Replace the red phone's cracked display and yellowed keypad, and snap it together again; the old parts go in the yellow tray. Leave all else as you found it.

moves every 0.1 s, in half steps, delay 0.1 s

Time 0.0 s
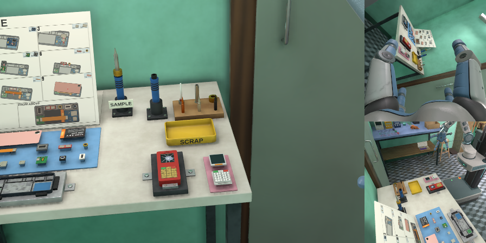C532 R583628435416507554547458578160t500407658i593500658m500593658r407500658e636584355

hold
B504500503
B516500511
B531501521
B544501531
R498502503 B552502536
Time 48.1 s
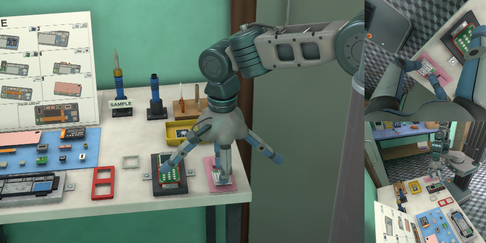C532 R514668470500600500492500600030t500476658i624500638m500524657r376500638e570580431

hold
Rt500505500m500496500
hold
Rt500506500m500496500
Rt500506499m500495500
Rt500506499
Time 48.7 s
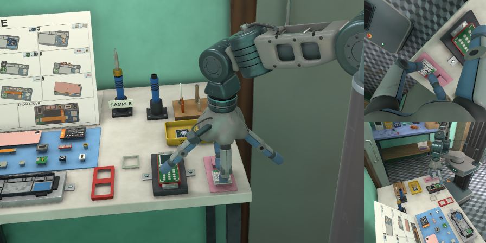C532 R514668470500600500492500600022t500480658i624500638m500521657r376500638e570579431

Rt500502499m500499499
Rt500505497i498500502m500493496r501500501
Rt500509495i494500505m500487493r505500504
Rt500511494i493500506m500484492r507500506
Rt500511495i493500505r507500506
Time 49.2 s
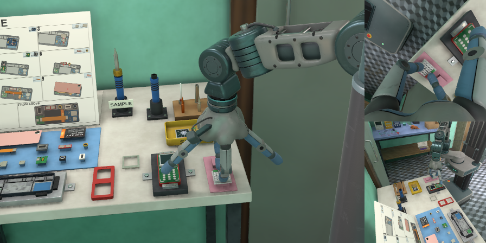C532 R514668470500600500492500600020t500482657i621500641m500521657r379500641e570579431

Ri493500505r507500505
Ri493500505r507500505
Ri493500505r507500505
Ri493500505r507500505
Ri493500504r507500505
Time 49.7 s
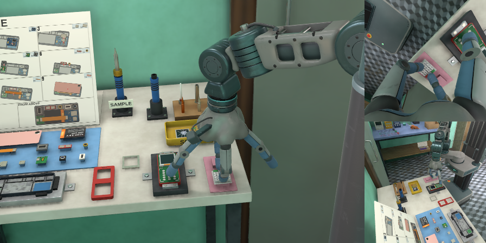C532 R514668470500600500492500600020t500482658i610500649m500521657r389500649e570579431

R500498500i493500504r506500504
R497478500i492500504r503500502
R490458500i493500504
R466454500
R436466501
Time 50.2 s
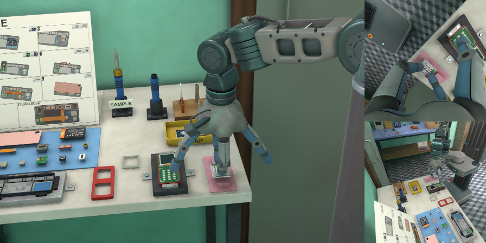C532 R513663470499600500492500600020t500482658i600500655m500521657r395500653e570579430

R410482502i498500501r499500499
R403496502
R408502501e424528524
R420506502r503500501e434528520
R448514500
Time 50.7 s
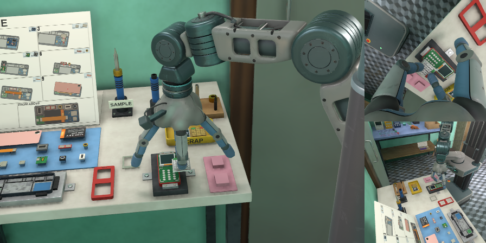C532 R490659471500600500492500600020t500482658i597500656m500521657r395500652e554583436

R476522500r505500502
R494520501500500500500r505500503
R499512502
R500508500
R501506498
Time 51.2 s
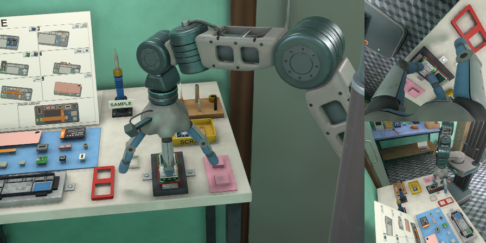C532 R485664471500600500492500600020t500482658i597500656m500521657r401500656e548586438

hold
Rr499500499
hold
hold
Rr501500500
R500502500
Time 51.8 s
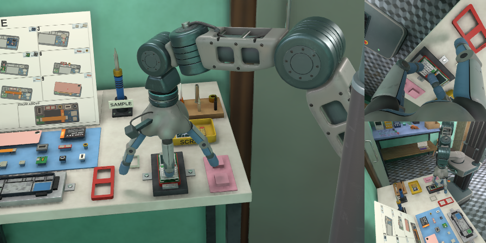C532 R485664471500600500492500600020t500482658i597500656m500521657r401500655e548586438

R500504500
R500506500
R500506500
R500506500
R500504500
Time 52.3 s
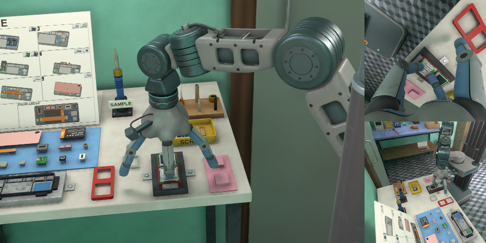C532 R485665471500600500492500600020t500482658i597500656m500521658r402500656e547586438

R500502500
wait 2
Rt500509495i502500499m500485493r498500499
R500500500t500502497i513500493m500493496r488500494
R500500500500500500500t500495499i521500487m500501499r482500489
Rt500493500i519500487m500504500r481500487
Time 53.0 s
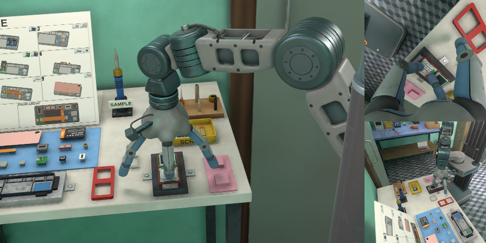C532 R485666471500600500492500600020t500482657i601500654m500521657r399500654e547586438

Rt500492502i514500490m500505501r484500488
Rt500496501i509500492r489500492
Rr495500496
Rr498500498
Rr499500499
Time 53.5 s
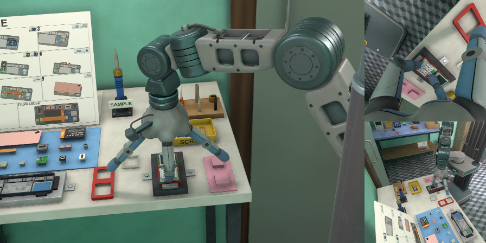C532 R485666471500600500492500600032t500474657i623500639m500525658r377500639e547586438

R499486502500502500500t500501500m500499500
R498464503500506500500
R493458507500514500500
R487476511500526500500
R481492516500534500500
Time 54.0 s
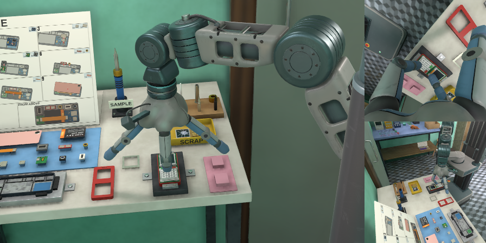C532 R484659472500600500499500600030t500475657i624500638m500525658r376500638e547586438

R480500518500538500500
R480500518500540500500
R480500518500540500500
R478500517500538500500
R480502518500538500500
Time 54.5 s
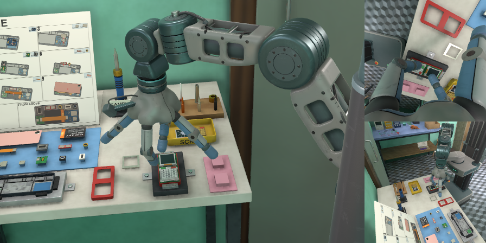C532 R479659476500600500534500594030t500475657i624500638m500525658r376500638e542588440

R480500518502538501500
R480500518502538501500
R480500518500538500500e479516512
R480500518500538500500e479516512
R480500518500538500500e476514513
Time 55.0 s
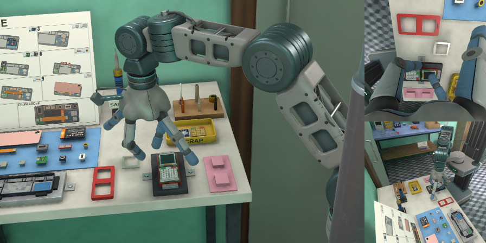C532 R474659481500600500561500579030t500475657i624500638m500525658r376500638e536590443

R480500515500538500500e479510509
R478500517500538500500e479512509
R480500518502538501500e477512508
R482500519500538500500
R480500518500538500500
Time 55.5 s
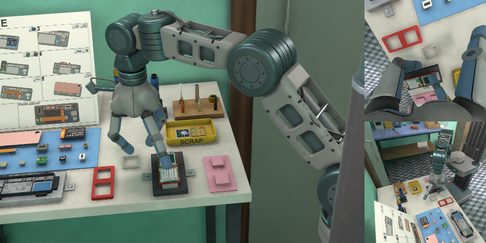C532 R468659486500600500587500550030t500475657i624500638m500525658r376500638e530594446

R480500518500538500500
R480500515502538501500
R481506516502538501500
R481516516500536500500
R486528512500526500500
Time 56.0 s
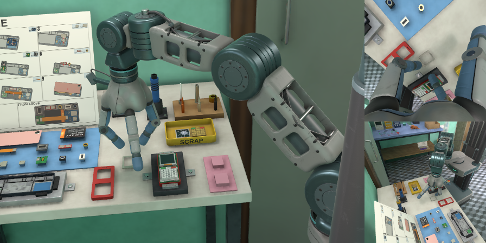C532 R463660490500600500599500517030t500475657i624500638m500525658r376500638e523597449

R493538507500514500500
R499536502e501514506
R500526500
R500514500
R500506500
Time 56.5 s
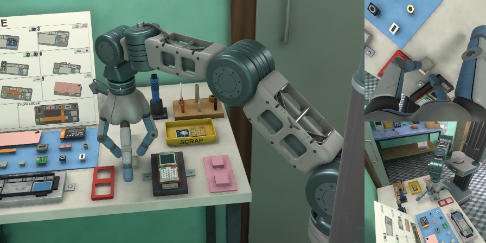C532 R462668491500600500600500508030t500475657i624500638m500525658r376500638e521600451

hold
hold
hold
R500510500
R500520500
R500520500
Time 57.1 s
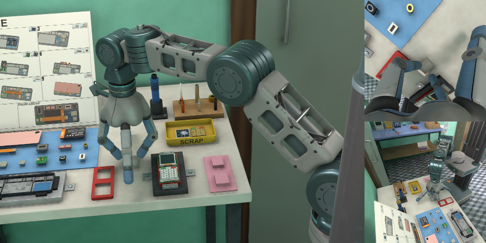C532 R462670491500600500600500508030t500475657i624500638m500525658r376500638e521600451

R500512500
hold
R500502500
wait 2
R502500501
hold
